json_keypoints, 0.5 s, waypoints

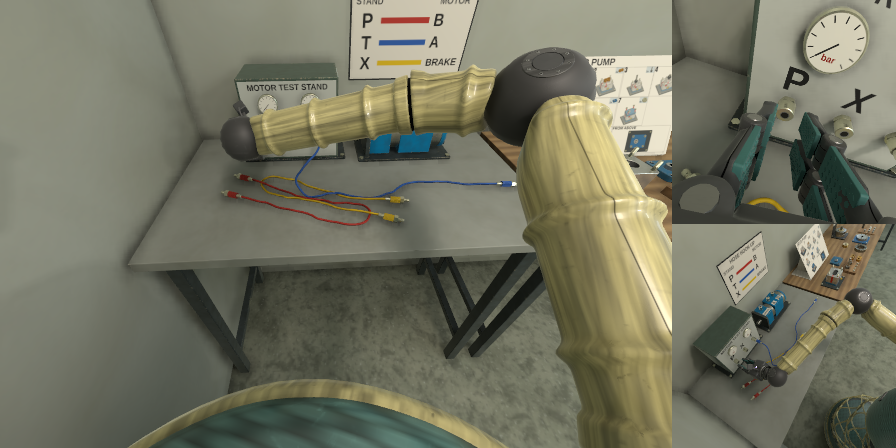R 751 423 967, 83 34 -44, 38 -92 0, 26. Camera 129 23 1322, 69 20 -70, 28 -96 0
{"arm": {"points": [651.3, 381.7, 1020.4, 742.1, 443.9, 967.4, 759.6, 401.6, 967.4]}}

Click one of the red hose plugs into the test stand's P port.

{"arm": {"points": [659.2, 389.5, 1033.5, 745.8, 446.6, 968.9, 761.9, 403.8, 968.8]}}
